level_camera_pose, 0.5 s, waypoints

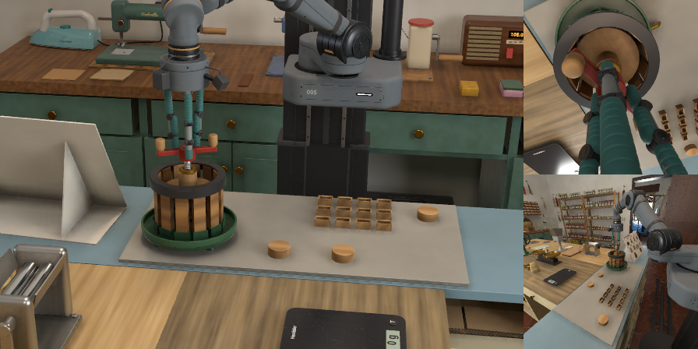R -153 681 1719, 0 100 0, -24 1 97, 36. Camera 894, 0 40 92, 100 -1 0
R462670680500600500476501597036

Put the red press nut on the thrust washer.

R462672680500600499477501597026
